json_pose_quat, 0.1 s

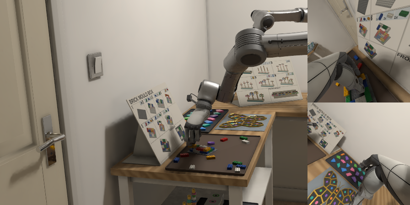R 526 -421 297, 0 0 -100, 100 0 0, 104, tips 9 -10 133, 25 112 135, 7 113 135, -11 113 131. L 716 84 36, 7 -6 -100, -32 -95 3, 1, tips 17 -37 123, 19 -63 124, 7 -47 73, -11 -44 65. Camera 469 1637 528, 24 -95 -19, -97 -23 -6
{"right": {"position": [0.526, -0.421, 0.297], "rotation": [0.001, -0.707, -0.707, 0.001], "gripper": 0.104, "thumb": [0.009, -0.010, 0.133], "index": [0.025, 0.112, 0.135], "middle": [0.007, 0.113, 0.135], "ring": [-0.011, 0.113, 0.131]}, "left": {"position": [0.716, 0.084, 0.036], "rotation": [0.024, 0.986, -0.161, 0.039], "gripper": 0.001, "thumb": [0.017, -0.037, 0.123], "index": [0.019, -0.063, 0.124], "middle": [0.007, -0.047, 0.073], "ring": [-0.011, -0.044, 0.065]}}

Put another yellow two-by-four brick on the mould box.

{"left": {"position": [0.714, 0.086, 0.032], "rotation": [0.033, 0.986, -0.161, 0.037], "thumb": [0.017, -0.041, 0.122], "index": [0.019, -0.059, 0.122], "middle": [0.007, -0.047, 0.074]}}
